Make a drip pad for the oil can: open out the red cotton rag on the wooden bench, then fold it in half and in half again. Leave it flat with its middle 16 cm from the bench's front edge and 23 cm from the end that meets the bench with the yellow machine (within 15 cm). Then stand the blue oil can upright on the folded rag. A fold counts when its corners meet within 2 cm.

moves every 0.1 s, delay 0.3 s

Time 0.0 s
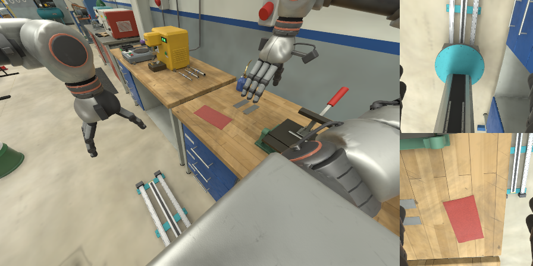C546 R549557356500600500421500438126t500425645i523574647m500574647r477574647e619514313 L433578320500600500578500562126t500576645i523426647m500426647r477426647e381516255 E462547

hold
Li500498499r500498499
Li500490495r500490495
Li500486493r500486493
Li500480489r500480489
Li500484491r500484491
Li500487491r500487491
Li500491492r500491492
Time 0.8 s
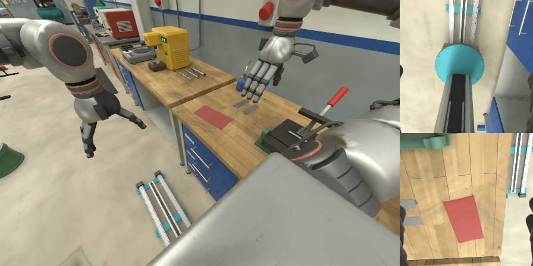C546 R549557356500600500421500438126t500425645i523574647m500574647r477574647e619514313 L433578320500600500578500562126t500576645i523416642m500426647r477416642e381516255 E462547

hold
hold
Ri500503499r500503499
Ri500511495r500511495 Li500499500r500499500
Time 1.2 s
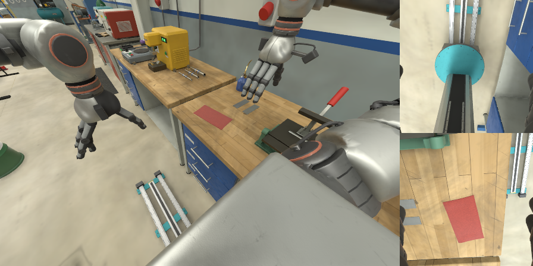C546 R549557356500600500421500438126t500425645i523574647m500574647r477574647e619514313 L433578320500600500578500562126t500576645i523400632m500426647r477400632e381516255 E462547

Ri500517491r500517491
Ri500519489r500519489
Ri500514491r500514491
Ri500512491r500512491
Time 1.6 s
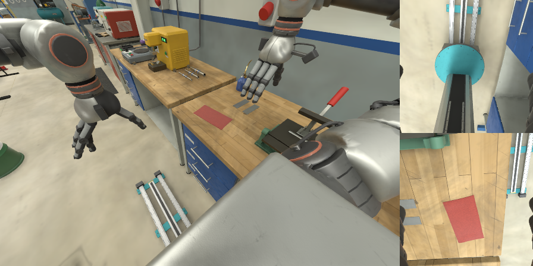C546 R549557356500600500421500438126t500425645i523579644m500574647r477579644e619514313 L433578320500600500579500562126t500576645i523397628m500426647r477397628e381516255 E462547

Ri500509493r500509493
hold
Rt500501500i500504497r500504497 Lm500501500
R499500499t500506500m500494500 L498502497500495500500t500494500m500506500
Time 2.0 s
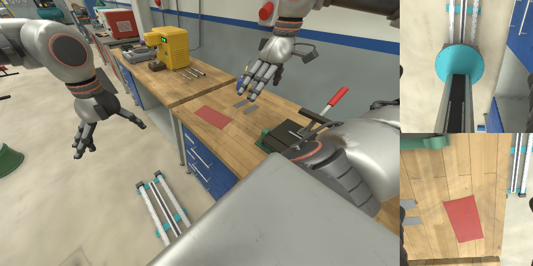C546 R549557356500600500421500438126t500424645i523597633m500574647r477597633e619514313 L433578320500600500579500562126t500576645i523397629m500426647r477397629e381516255 E462547

R497499498t500512500m500489500 L495505494500487500500t500488500m500512500
R495499498t500512500m500489500 L493507491500482500500m500512500
R495499498t500510499m500490499 L492508490500481500500t500490499m500511499
R495499497t500508499m500489499 L492507491500482500500t500492500m500511500
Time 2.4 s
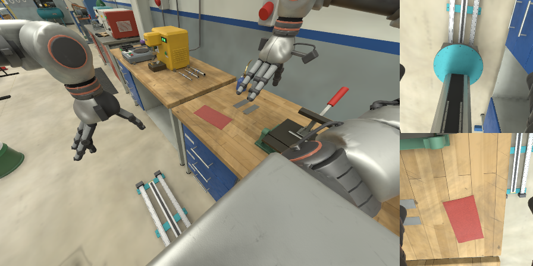C546 R549557356500600500421500438125t500428645i523603629m500570647r477603629e619513313 L432578319500600500575500566125t500573645i523398629m500430647r477398629e381516254 E462547

R495499497t500506500m500489500 L492507491500482500500t500493500m500511500
R496499498t500506500m500488500 L493507491500481500500t500494500m500512500
R496498498t500506500m500487500 L493508491500481500500t500494500m500512500
R495498497t500507500m500488500 L492508490500482500500t500493499m500512500
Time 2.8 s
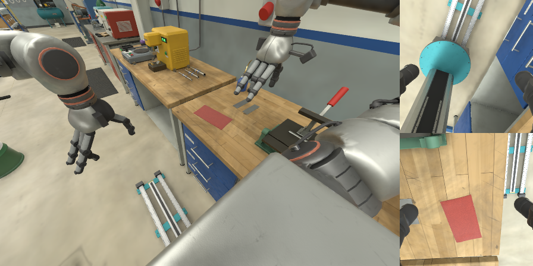C546 R547557355500600500421500438098t500440645i523603629m500556646r477603629e618512314 L429582315500600500553500585099t500561645i523398629m500444647r477398629e378516251 E462547

R495499497t500508500m500488500 L492507490500482500500t500492499m500512500e495496491
R495499498t500509500m500488500 L492507491499481500500t500491500m500512500e496495491
R495499498t500509500m500495500 L493508491499481500500t500491500m500505500
R496499498t500509500m500495500 L493508491500482500500t500490500m500505500
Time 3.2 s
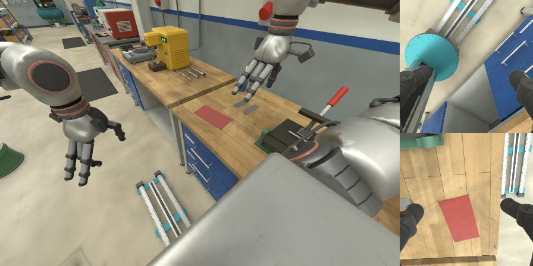C546 R545556354500600500421500438078t500446645i523603629m500542647r477603629e617511314 L426585311500600501527500596078t500554645i523398629m500458647r477398629e375515247 E462547

R496499498t500509500 L492507491500482500500t500491500
R495499497t500509500 L492508490500481500500t500491500
R495499497m500499500 L493508490500481500500t500499500m500502500
R495499497t500506499i500498502m500488498r500498502 L493507490500482500500t500493499i500501501m500513497r500501501
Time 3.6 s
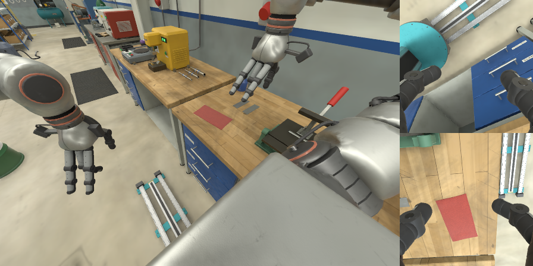C546 R543556353500600500421500438061t500455645i523603629m500534647r477603629e616509314 L422588307500600500498500600060t500544645i523398629m500466647r477398629e373514243 E462547

R496499498t500502500i500500499m500499500r500500499 L492507491500482500500t500498500i500500499m500501500r500500499
R496499498t500502500m500498500 L492507491500481500500t500495500m500498500
R495499498t500504500m500505501 L492508491500481500500i500499499m500499500r500499499e497496491
R495499497i500502498r500502498 L493508491500482500500t500496500i500496496m500496500r500496496e498496492
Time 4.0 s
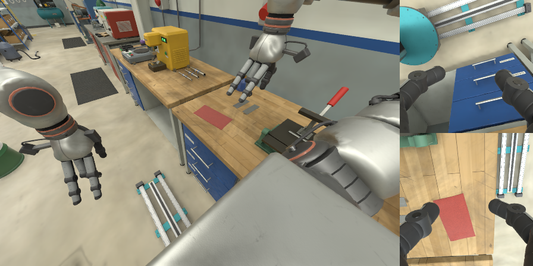C546 R540555351500600500421500438047t500463645i523602630m500528646r477602630e615508315 L419592302500600500470500595047t500538645i523398630m500473646r477398630e370514239 E462547

R496499497t500503500i500502498r500502498 L493507491500482500500i500496496r500496496e497498492
R496498498 L493507491500482500500m500497501e496498491
R495498498 L492507491499481500500t500499500i500496497r500496497e497498492
R496499498 L494506493499486500500
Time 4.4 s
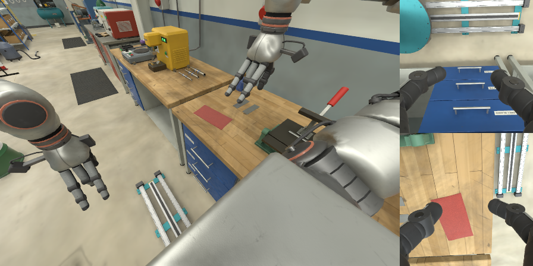C546 R538555350500600500421500438047t500466645i523599632m500531647r477599632e613506315 L416595298500600500444499583047t500535645i523400631m500471646r477400631e369512235 E462547

Ri500502498r500502498 Li500497497r500497497
L500500499500499500500i500499499r500499499
Ri500505496r500505496
hold
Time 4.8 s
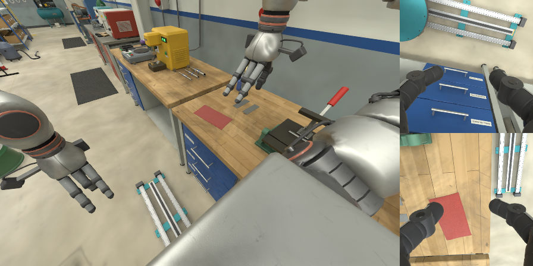C546 R537554350500600500421500438047t500467645i523598633m500531647r477598633e612504315 L413598295500600500426500567048t500533645i523397629m500468647r477397629e368512232 E462547

B501500498
B503500493
Ri500502498r500502498 B507500487
B510500480
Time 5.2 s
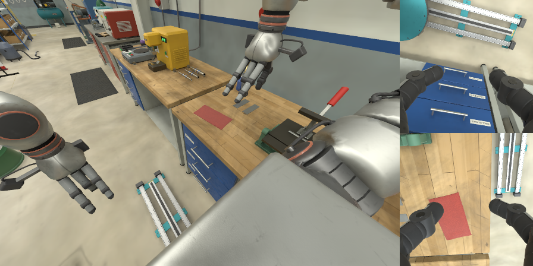C546 R537554350500600500421500438047t500467645i523600632m500531647r477600632e612504315 L413598295500600500426500567048t500533645i523397629m500468647r477397629e367511231 E462547

B514500473
Ri500503498r500503498 B518501466
B521502460
Ri500502498r500502498 B525502454
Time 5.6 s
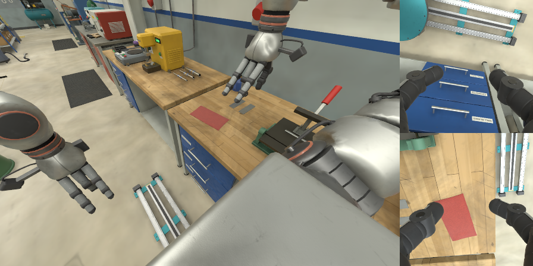C546 R537554350500600500421500438047t500467645i523601631m500531647r477601631e612504316 L413598295500600500426500567048t500533645i523397629m500468647r477397629e368512230 E462547

B529503448
B532505443
B535507439
B539510435
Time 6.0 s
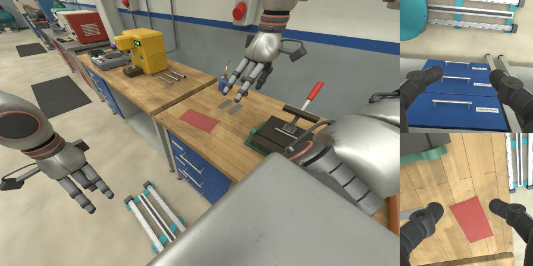C546 R537554350500600500421500438047t500467645i523603629m500531647r477603629e612505316 L413598295500600500426500567048t500533645i523397629m500468647r477397629e368512228 E462547

B542513430
B545516426
B546519424
B547523422
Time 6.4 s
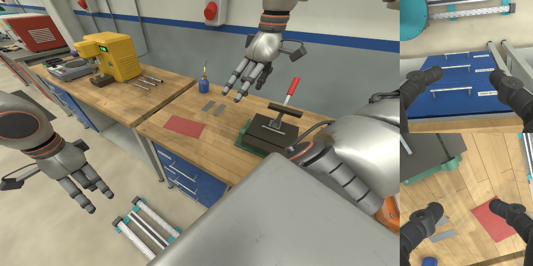C546 R537554350500600500421500438047t500467645i523603629m500531647r477603629e612505317 L413598295500600500426500567048t500533645i523397629m500468647r477397629e369512227 E462547

B547527419
B547531418
B546535417
B544538417
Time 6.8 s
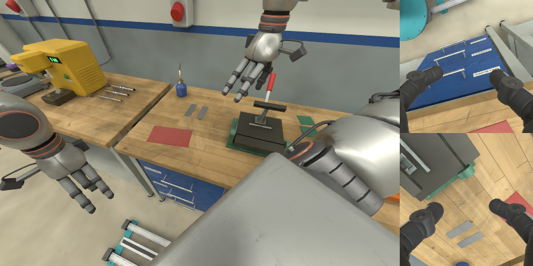C546 R537554349500600500421500438047t500467645i523603629m500531647r477603629e612505317 L413598295500600499426500567048t500533645i523397629m500468647r477397629e370512226 E462547

B541540417
B538541418
L501500500 B534542420
B530544422
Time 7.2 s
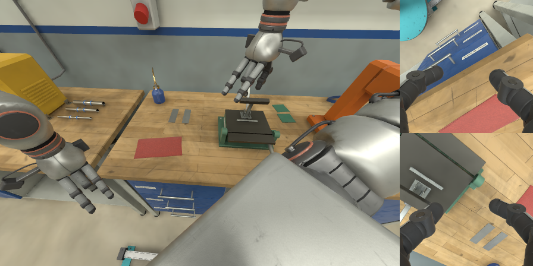C546 R537554350500600500421500438047t500467645i523603629m500531647r477603629e613505318 L413598295500600500426500567048t500533645i523397629m500468647r477397629e370512227 E462547

B526543424
B522542427
B518540431
B515537435
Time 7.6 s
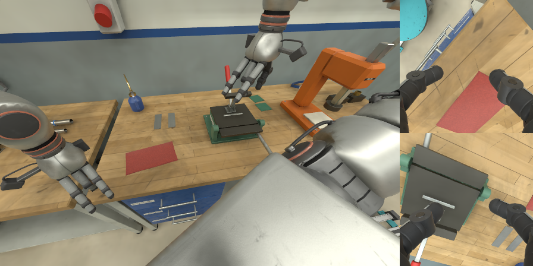C546 R537554349500600500421500438047t500467645i523603629m500531647r477603629e612505319 L413598295500600499426500567048t500533645i523397629m500468647r477397629e370512228 E462547

B512534439
B508532444
B506529450
B505525456
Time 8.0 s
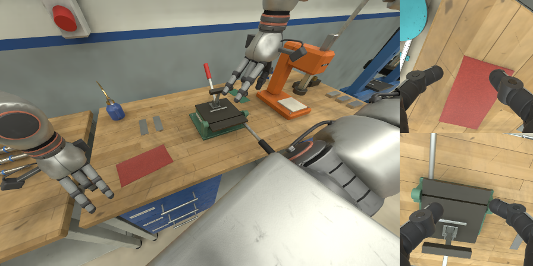C546 R537554350500600500421500438047t500467645i523603629m500531647r477603629e612505318 L413598295500600500426500567048t500533645i523397629m500468647r477397629e369512229 E462547

B503521461
B502517467
B501513474
B501510480
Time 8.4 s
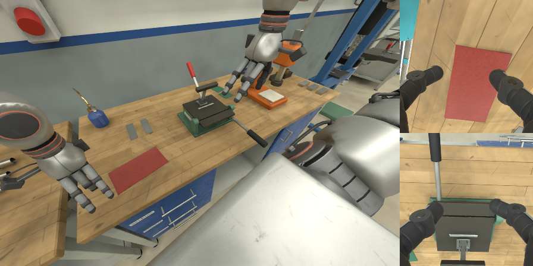C546 R537554350500600500421500438047t500467645i523603629m500531647r477603629e612505318 L413598295500600500426500567048t500533645i523397629m500468647r477397629e368512231 E462547

B500506487
B500503494
hold
hold
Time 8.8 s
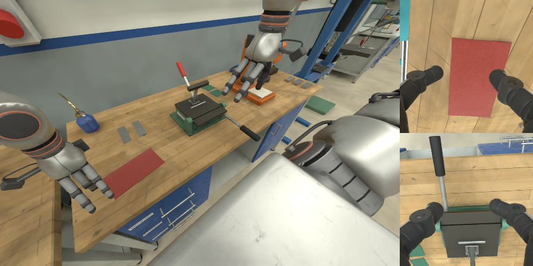C546 R537554350500600500421500438047t500467645i523603629m500531647r477603629e612505316 L413598295500600500426500567048t500533645i523397629m500468647r477397629e368512231 E462547

hold
hold
hold
E512500
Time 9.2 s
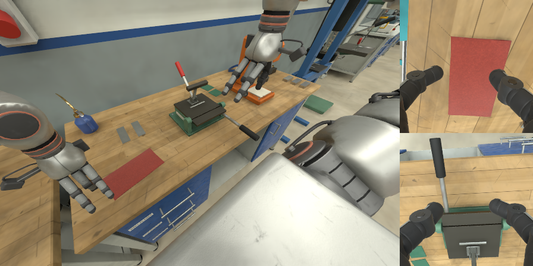C546 R537554349500600500421500438047t500467645i523603629m500531647r477603629e612504315 L413598295500600500426500567048t500533645i523397629m500468647r477397629e367512231 E462547

E538501
E572503
E600504
E612504
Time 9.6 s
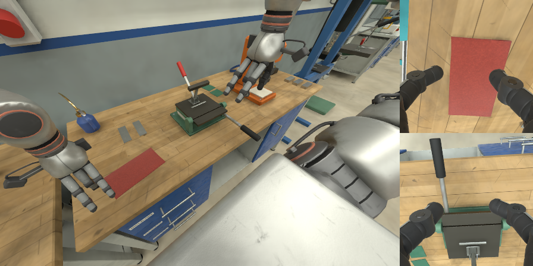C546 R540554348500600500420500440047t500467645i523603629m500531647r477603629e614504312 L415598297500600500428500569048t500533645i523397629m500468647r477397629e367512235 E464547

E605504
E580503
E547502
hold
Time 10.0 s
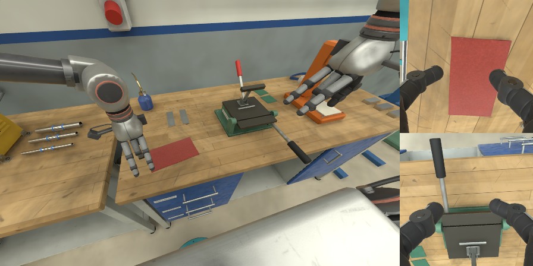C547 R583554321500600500403500478047t500467645i523603629m500531647r477603629e637504258 L448597324500600500462500592048t500533645i523397629m500468647r477397629e380511287 E487548

hold
hold
hold
hold
